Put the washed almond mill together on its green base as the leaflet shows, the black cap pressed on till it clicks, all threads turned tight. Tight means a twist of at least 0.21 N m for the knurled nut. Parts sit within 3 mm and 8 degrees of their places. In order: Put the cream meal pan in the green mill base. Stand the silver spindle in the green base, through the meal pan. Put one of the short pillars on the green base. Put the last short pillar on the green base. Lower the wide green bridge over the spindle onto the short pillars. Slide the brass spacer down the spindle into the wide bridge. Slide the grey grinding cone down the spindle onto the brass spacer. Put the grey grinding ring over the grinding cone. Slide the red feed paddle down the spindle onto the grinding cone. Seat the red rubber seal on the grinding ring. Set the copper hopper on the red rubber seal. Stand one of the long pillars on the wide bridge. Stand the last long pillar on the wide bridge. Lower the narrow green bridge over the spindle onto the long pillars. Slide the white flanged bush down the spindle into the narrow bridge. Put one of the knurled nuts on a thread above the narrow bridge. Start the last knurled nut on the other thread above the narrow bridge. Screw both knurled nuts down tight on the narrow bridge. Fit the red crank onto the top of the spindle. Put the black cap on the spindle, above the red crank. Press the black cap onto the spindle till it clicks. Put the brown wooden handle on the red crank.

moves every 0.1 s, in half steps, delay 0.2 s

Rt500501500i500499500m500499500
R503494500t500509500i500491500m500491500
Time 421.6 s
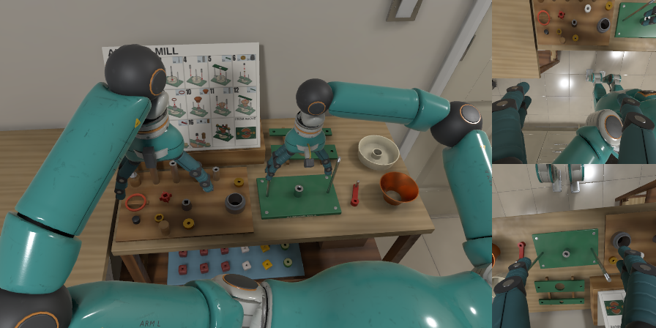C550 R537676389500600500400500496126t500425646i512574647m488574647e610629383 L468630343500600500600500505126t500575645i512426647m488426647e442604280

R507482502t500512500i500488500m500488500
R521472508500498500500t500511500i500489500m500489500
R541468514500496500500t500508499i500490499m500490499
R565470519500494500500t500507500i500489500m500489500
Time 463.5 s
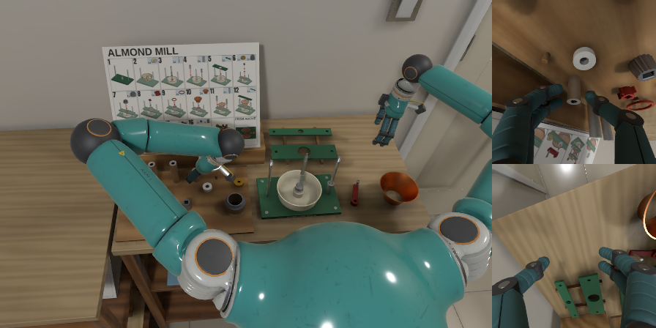C550 R607698448489599502482500402074t500454645i512545647m488545646e659646387 L469711415458585530442500418033t500526645i512475646m488475647e430633371

Lt500495500i500504500m500505500
hold
Lt500495500m500505500
Lt500495500i500504500m500506500
Lt500495500i500504500m500506500
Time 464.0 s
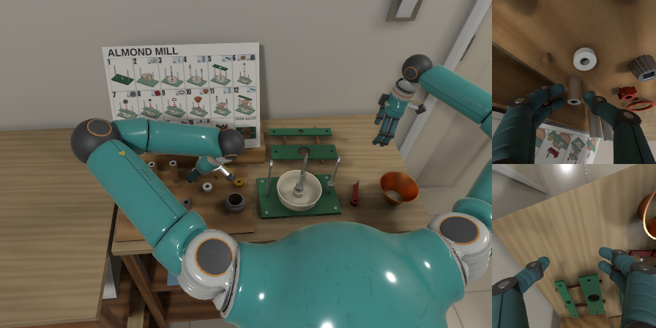C550 R607698448489599502482500402074t500454645i512545647m488545646e659646387 L469711415458585531442501418026t500522645i512478646m488479647e430633371

Lt500495500i500504500m500506500
Lt500495500i500504500m500506500
Lt500501500i500504501m500506500
L500500500t500501500i500504501m500501500
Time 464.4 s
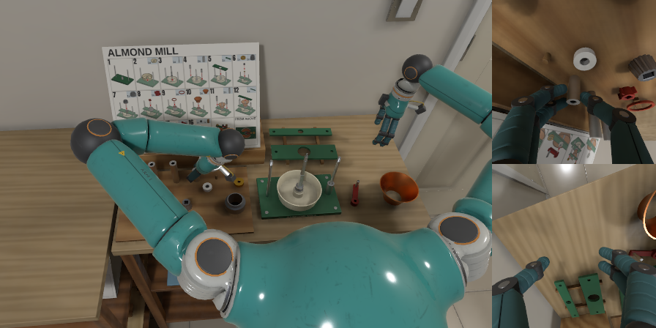C550 R607698448489599502482500402074t500454645i512545647m488545646e659646387 L469711415458585531442501418016t500517646i512482646m488485647e430633371

Li500505500m500500499
Li500506500
Li500501499m500502499
Lt500492497i500505498m500507498
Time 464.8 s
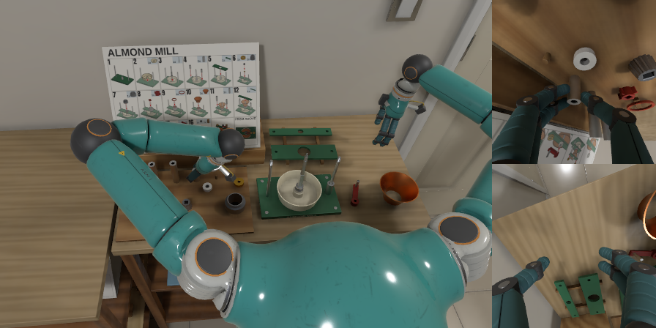C550 R607698448489599502482500402074t500454645i512545647m488545646e659646387 L469711415458585531442501418014t500518646i512486647m488487647e429633371

Lt500484494i500509496m500513496
Lt500482492i500511495m500513495
Lt500487495i500509497m500511496
L500494500i500510496
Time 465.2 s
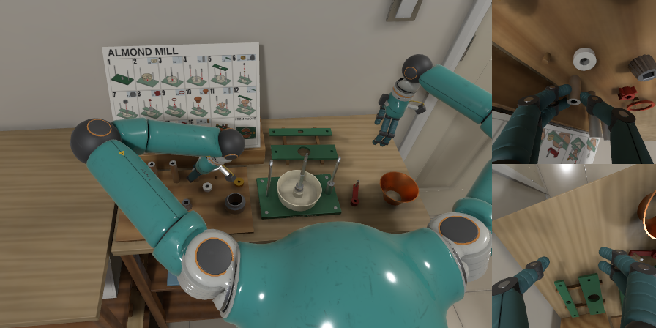C550 R607698448489599502482500402074t500454645i512545647m488545646e659646387 L469711415458585531442501418010t500515645i512488646m488488647e429633371

L500482500
L501464499500496500500
L506444497500490500500
L517428498499480499500
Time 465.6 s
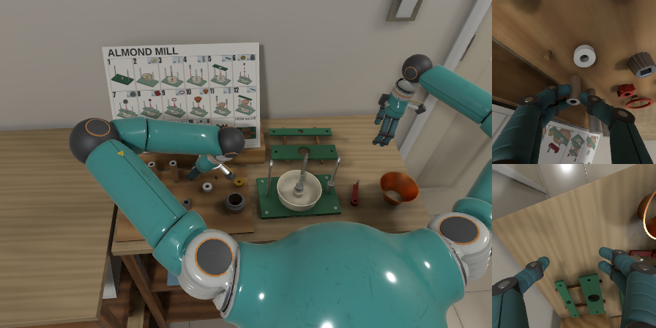C550 R607698448489599502482500402074t500454645i512545647m488545646e659646387 L469709414458585530442501418010t500515645i512488646m488488647e429632371

L533416494499466499500e533458515
L550412489497454497500e557452529
L563414485497444497500t500487494m500512495e570444530
L567420484499438496500t500488495i500509497m500511495e577442526
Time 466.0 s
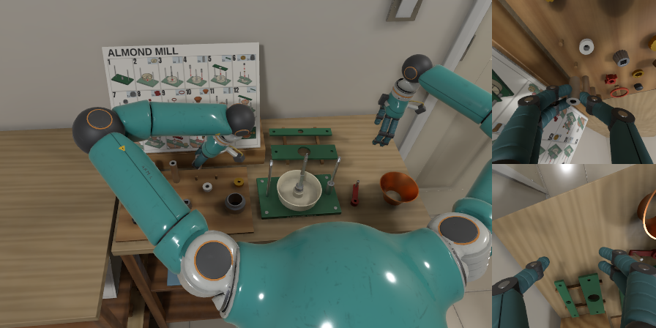C550 R607698448489599502482500402074t500454645i512545647m488545646e659647387 L474692413453586521460501409009t500515645i512489646m488489647e433626371

L570428484499436496500e579438517
L573434481499434496500e579444511
L577438480500434494500e573458511
L581442478502436496500e566470509
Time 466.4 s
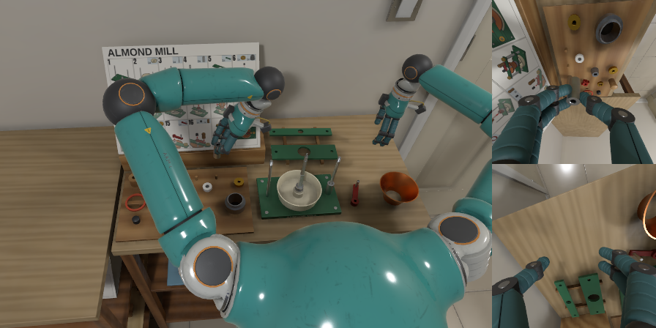C550 R607698448489599502482500402074t500454645i512545647m488545646e659646387 L489676409452588497505500400009t500515645i512489646m488489646e449613377

L587446479502438496500e565474508
L586458477502444496500e561480506
L584470479502454496500e554484504
L570490481500466497500t500487495i500509496m500512495e545492507
